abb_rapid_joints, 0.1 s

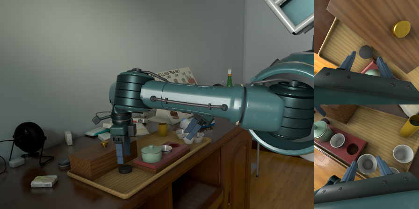R joints 42 48 -45 118 -124 71 14, 491 -148 63, 47 39 -79, 64 -77 0, 57. L joints 98 23 -110 69 -78 77 68, 571 151 60, 1 0 -100, 43 -90 0, 62. Torso joints 324. Base. Camera -59 784 438, 59 -78 -22, -80 -59 -4
T_ROB_R: MoveAbsJ [42.0,48.1,-45.3,117.7,-123.9,70.8,13.8], vmax, fine, tool0;
T_ROB_R: g_MoveTo 56.8;
T_ROB_L: MoveAbsJ [97.5,23.3,-109.8,68.7,-77.6,77.0,68.3], vmax, fine, tool0;
T_ROB_L: g_MoveTo 62.3;
Set_torso [324.0];
Set_base [0.0,0.0,0.0];

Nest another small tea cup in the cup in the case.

T_ROB_R: MoveAbsJ [47.0,43.1,-46.4,116.8,-122.5,75.5,14.0], vmax, fine, tool0;
T_ROB_R: g_MoveTo 51.2;
